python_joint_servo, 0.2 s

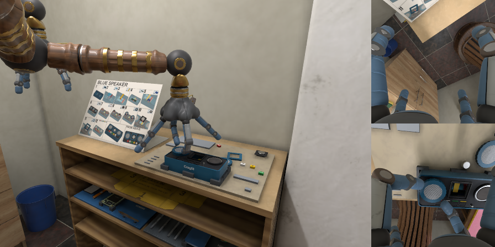R joints -52 75 100 116 108 87 -103, 595 -288 77, 2 -2 -100, -79 -61 0, 57, tips 0 -38 169, 146 0 157, 0 38 169, -146 0 158. L joints 61 99 -91 116 -83 86 -35, 610 297 262, 0 0 -100, 0 -100 0, 195, tips 0 110 179, 110 0 179, 0 -110 179, -110 0 179. Torso joints 411. Camera -52 -509 373, 91 29 -29, 30 -95 1
right.servo_j([-0.906, 1.316, 1.740, 2.021, 1.886, 1.512, -1.801])
right.gripper.move(0.057)
right.move_thumb(0.000, -0.038, 0.169)
right.move_index(0.146, 0.000, 0.157)
right.move_middle(0.000, 0.038, 0.169)
right.move_ring(-0.146, 0.000, 0.158)
left.servo_j([1.060, 1.721, -1.585, 2.021, -1.445, 1.493, -0.615])
left.gripper.move(0.195)
left.move_thumb(0.000, 0.110, 0.179)
left.move_index(0.110, 0.000, 0.179)
left.move_middle(0.000, -0.110, 0.179)
left.move_ring(-0.110, 0.000, 0.179)
torso.move(0.411)

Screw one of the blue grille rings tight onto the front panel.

right.servo_j([-0.926, 1.275, 1.736, 2.037, 1.940, 1.521, -2.032])
right.move_thumb(0.000, -0.039, 0.169)
right.move_ring(-0.145, 0.000, 0.158)
left.servo_j([1.060, 1.720, -1.586, 2.021, -1.446, 1.492, -0.615])
